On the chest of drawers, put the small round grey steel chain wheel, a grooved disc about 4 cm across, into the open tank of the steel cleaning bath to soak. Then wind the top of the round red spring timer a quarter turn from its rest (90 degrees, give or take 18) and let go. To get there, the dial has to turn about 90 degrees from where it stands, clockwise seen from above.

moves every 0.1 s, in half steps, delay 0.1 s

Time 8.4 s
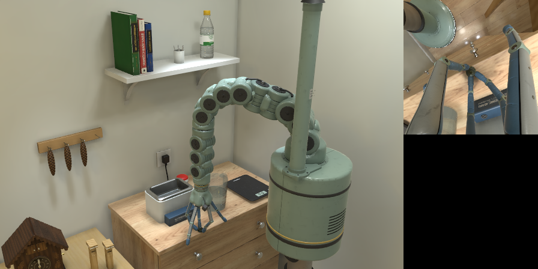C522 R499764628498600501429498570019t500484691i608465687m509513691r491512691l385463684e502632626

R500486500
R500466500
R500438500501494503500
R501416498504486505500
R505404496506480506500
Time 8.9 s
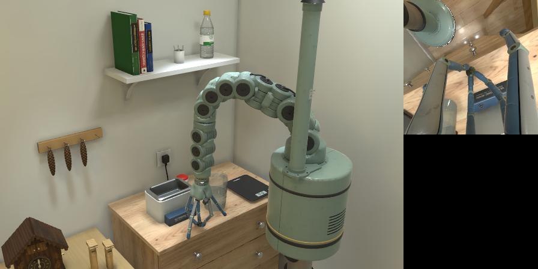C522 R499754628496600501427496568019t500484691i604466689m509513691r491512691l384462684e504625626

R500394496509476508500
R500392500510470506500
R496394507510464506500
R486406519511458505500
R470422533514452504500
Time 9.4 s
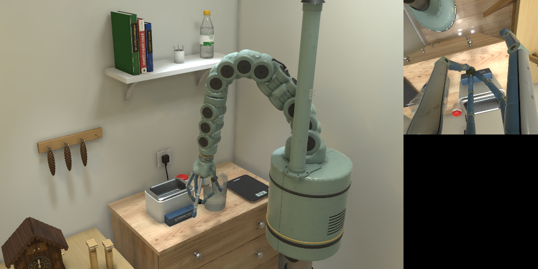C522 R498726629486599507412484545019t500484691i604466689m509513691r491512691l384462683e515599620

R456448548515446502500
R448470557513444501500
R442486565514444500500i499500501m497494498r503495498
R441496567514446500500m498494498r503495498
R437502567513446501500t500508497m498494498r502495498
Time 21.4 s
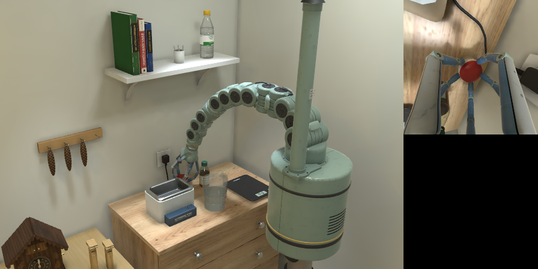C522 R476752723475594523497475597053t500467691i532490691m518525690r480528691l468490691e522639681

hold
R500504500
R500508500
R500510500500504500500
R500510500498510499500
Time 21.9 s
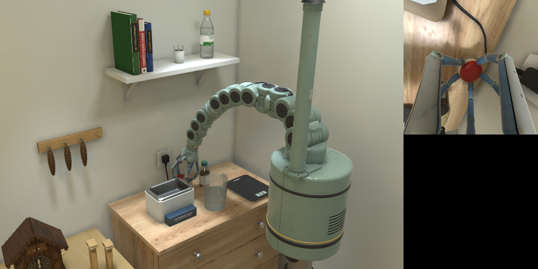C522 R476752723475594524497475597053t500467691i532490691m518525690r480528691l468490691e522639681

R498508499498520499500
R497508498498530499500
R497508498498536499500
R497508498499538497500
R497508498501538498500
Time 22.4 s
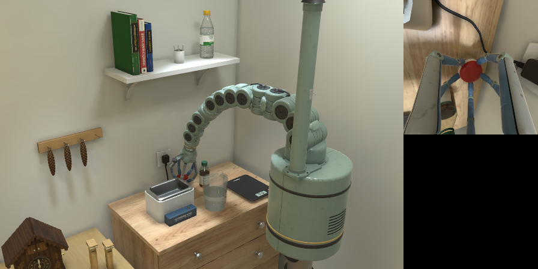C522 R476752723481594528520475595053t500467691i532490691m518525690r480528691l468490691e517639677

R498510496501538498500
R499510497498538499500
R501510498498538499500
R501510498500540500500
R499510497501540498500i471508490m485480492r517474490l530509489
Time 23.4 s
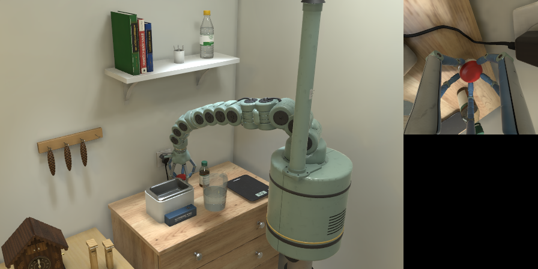C522 R475752723500594534569475568053t500467691i531490691m518525690r480528691l468490691e505649664

Ri471508490r517474490l530509489
Ri471508490r517474490l530509489
R500500500500500500500t500510497i485504496m492490497r509486496l515505496
Rt500499500i500500501m500500501r500500501l500500501
R500500500498500499500i501500500m501501500r499501500l499500500
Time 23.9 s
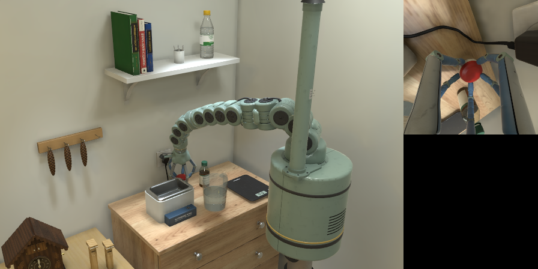C522 R475752722500594535569475568053t500467691i532490691m518525690r480528691l468490691e505649664

Rt500499500i501500500m501502500l499500500
Rt500499500i501500499m501502500r499501499l499500499
Rt500498500i502499500m502503500r499502500l498499500
R502502501500496500500t500493500i506498500m505507501r496505500l494498500
R502500501498486499500r497504500
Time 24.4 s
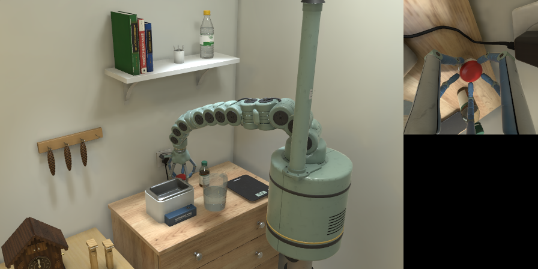C522 R475752723500594534569475568060t500463691i535489691m520528691r478530691l465489692e505649664

R502498501497476501500r498503500
R502498504497470501500
R503500502496466500500m501501500
R501498503494464501500
R506500502494466501500
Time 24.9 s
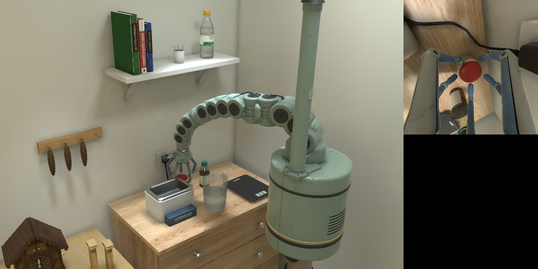C522 R475752723492595532549476584072t500458691i540487691m524534691r475534691l460487692e508644668

R503500502497466501500
R502498504499464502500
R503500502499464502500
R505500503498466503500
R503502502500466504500
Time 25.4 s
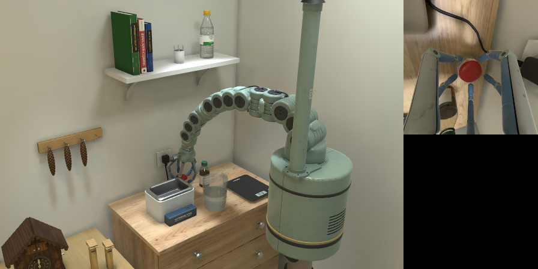C522 R475752723482595527520477595072t500458691i540487691m525534691r475534691l460487692e514640676

R504502500501468503500
R503502499501474503500
R502500501499484502500
R502500501499492502500
hold
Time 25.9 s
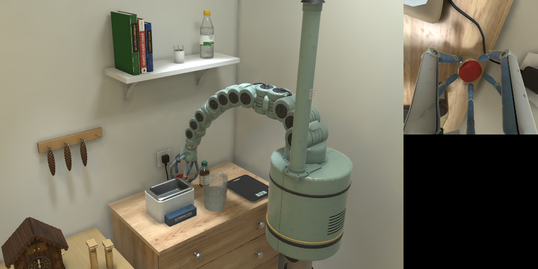C522 R476752723475594523499476597072t500458691i540487691m525534691r475534691l460487692e521639681

hold
hold
Rt500505500i495502500m497496500r503496500l506502500
Rt500511500i490503500m493491500r506491500l511504500
Rt500511500i489504500m493490500r507491500l512504500
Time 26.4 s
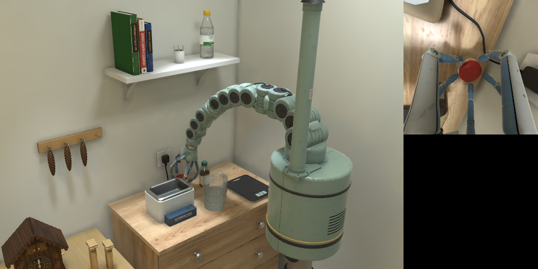C522 R475752723475594522498477597067t500460691i537488691m523532691r477532691l463488692e521639681

Rt500511500i489504500m493490500r507491500l501500500
Rt500504499i494502499m497497499r504495499l507502498
Rt500512496i483505495m491488495r511485495l519506494
Rt500520492i473509489m485479490r518476489l531510489
R500502500t500522493i470509489m484479491r519474489l531510489
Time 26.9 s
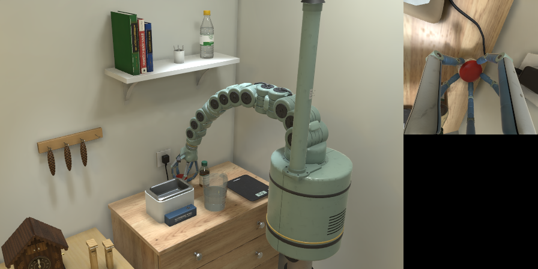C522 R476752723474594522499477597054t500465692i532490692m518525691r480528692l467489692e521639681

Ri471509489r518475489
hold
hold
R500504500i471508489r517475489
R500510500
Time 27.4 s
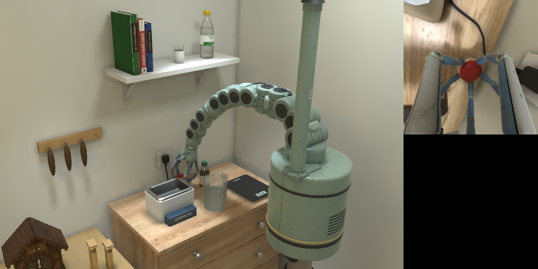C522 R476752723474594523499476597052t500466691i531490691m518524691r480527691l468490691e521639681

R500510500498504499500
R498510499498512499500i471508490r517475490l530509490
R498508499498522499500i471508490r517475490l530509490
R498508499498530499500i471508490r516475490l530509490
R497508498499536497500i471508490r516475490l530509490
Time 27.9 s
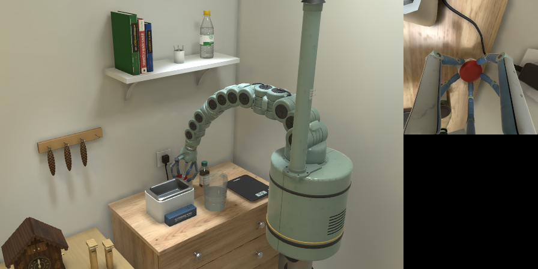C522 R475752723477594525509476597052t500466691i531490691m518524691r480527691l468490691e519639679

R497508498499538497500i471508490r516475490l530509490
R497508498500538500500i471508490r516474490l530509490
R498510499500538500500i471507490r516474490l530509490
R498510499501538498500i471507490r516474490l530509490
R498510499501538498500i471507490r516474490l530509490
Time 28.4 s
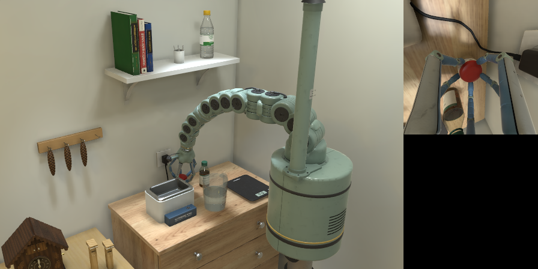C522 R475752723487594531541477588052t500466691i531490691m518524691r480527691l468490691e512641672

R497508501500538500500i471507490r516474490l530508490
R497508501500538500500i471507490r516474490l530508490
R499508502500534500500i471507490r516474490l530508490
R500510500501526498500i471507490r515474490l530508490
R502510501500518500500i471507490r515474490l530508490
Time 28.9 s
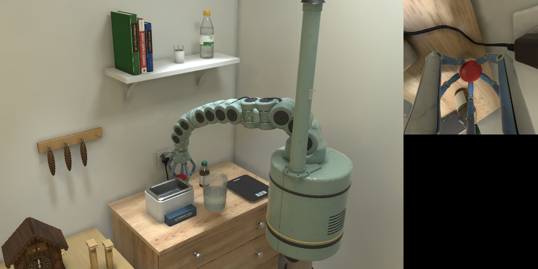C522 R475752723498594534567476571052t500466691i531490691m518524691r480527691l468490691e506648665

Ri470507490r515474490l530508490
Ri470506490r515474490l530508490
Ri470506490m485480492r515474490l530508490
R502508501i470506489r515473490l530508490
R500500500t500511497i485503496m492490497r508486496l516504496
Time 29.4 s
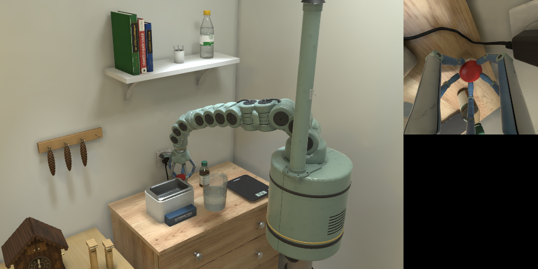C522 R475752723499594534571476567052t500466691i531490691m518524691r480527691l468490691e505650663

Rt500499500i500500501m500499500r500500501l500500501
Ri501500500m501501500r499501500l499500500
Rt500499500i501500500m501502500l499500500
R500496500500496500500t500499500i501500499m501502500r499501499l499500499
R503482499500490500500t500498500i502499500m502502500r499502500l498499500
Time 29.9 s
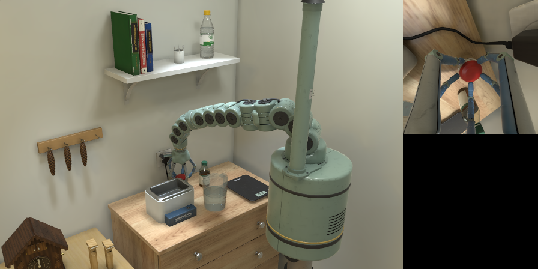C522 R475752723500594534570476567057t500464691i533489692m519526691r479529691l466489692e505650664

R505464496500482500500t500491500i509497500m507509500r495507500l492497500
R510448492500474500500t500491500i510497500m507510500r495507500l491497500
R521434482497472501500
R536424473495474504500i503499500
R547420463494476506500r499501500
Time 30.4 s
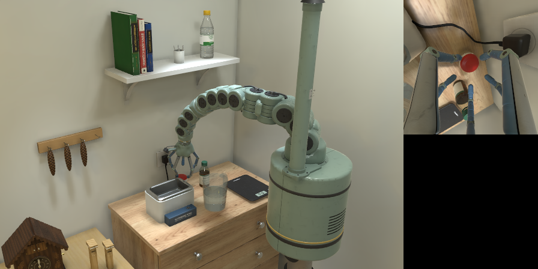C522 R477742721493594534558476578077t500455691i543486691m526536691r474536691l457486691e509633665

R551420457493478507500
R552424455493480507500
R553430458493484507500e595420522
R547440463494486506500
R535458470493488503500
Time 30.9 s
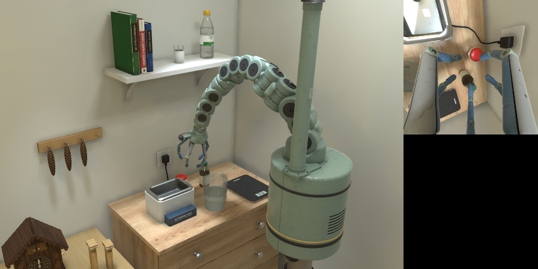C522 R489720708478593528541483589078t500455691i544486691m526536691r473537691l456486691e531606669

R527474484494492501500
R515486495
hold
hold
hold
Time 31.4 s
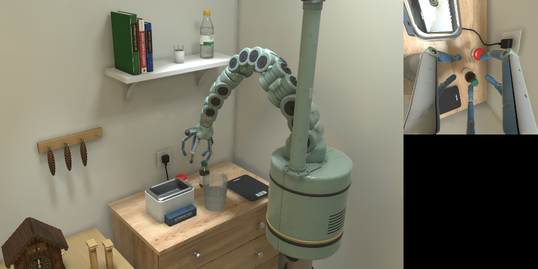C522 R493714704475593525537485592078t500455691i544486691m526536691r473537691l456486691e540599671

hold
hold
hold
hold
hold
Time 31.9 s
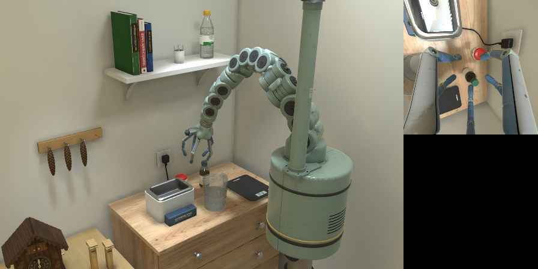C522 R493715704475594525537485592078t500455691i544486691m526536691r473537691l456486691e540599671

hold
hold
hold
hold
hold
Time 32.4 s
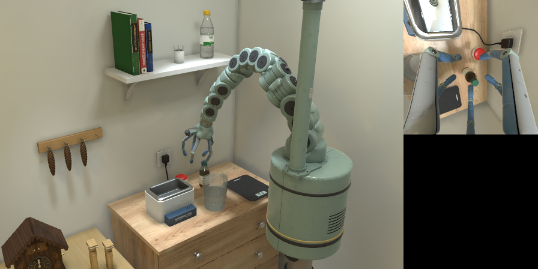C522 R493715704475594525537485592078t500455691i544486691m526536691r473537691l456486691e540599671

hold
hold
hold
hold
hold
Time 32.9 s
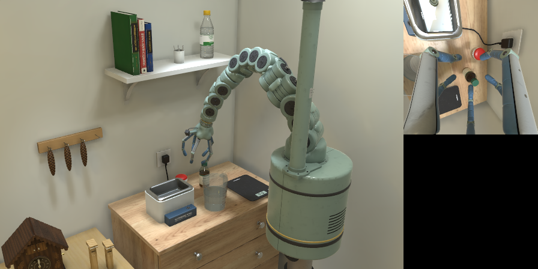C522 R493715704475594525537485592078t500455691i544486691m526536691r473537691l456486691e540599671

done
